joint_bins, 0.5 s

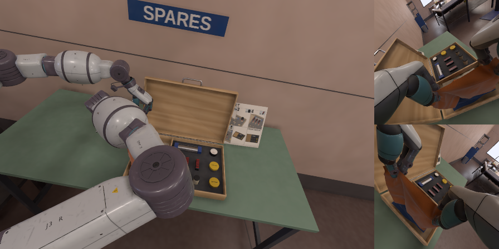R joints 136 35 -109 113 79 -93 126, 683 -101 262, -8 11 -99, 64 -76 -14, 0, tips 21 51 154, 30 64 155, 8 60 154. L joints 124 25 -96 76 104 -58 -12, 852 -22 285, -5 8 -100, -50 86 9, 0, tips 18 -51 153, 31 -61 154, 4 -60 154. Torso joints 456. Base. Camera 296 -562 928, 67 31 -67, 52 -84 13

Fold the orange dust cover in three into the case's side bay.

131 123 133 129 134 123 131 1 128 128 128 128 128 128 128 128 128 131 135 131 134 129 124 128 0 128 128 128 128 128 128 128 128 128 128 128 128 128
